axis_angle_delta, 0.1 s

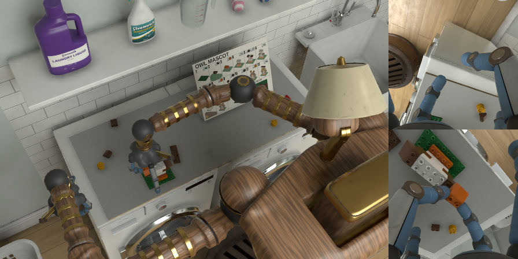R 513 376 139, 0 1 -100, 4 100 1, 25, tips 0 -22 178, 116 0 177, 0 23 178, -116 0 177. L 477 713 121, 0 0 -100, 36 93 0, 44, tips 0 32 178, 146 0 158, 0 -32 179, -146 0 157. Base. Camera -267 685 1674, 46 -32 -83, -50 -86 5

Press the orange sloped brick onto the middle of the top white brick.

right position: -0.1 0.1 0.0; rotation: -0.54 -0.53 0.65 0.1; gripper: 1.0; thumb: 0.0 2.3 -1.4; index: 0.0 0.0 0.0; middle: 0.0 -3.3 -2.1; ring: 0.0 0.0 0.0
left position: 0.0 0.0 0.0; index: -0.1 0.0 0.0; middle: 0.0 0.0 0.0; ring: 0.1 0.0 0.1
base: -0.1 -3.8 0.0
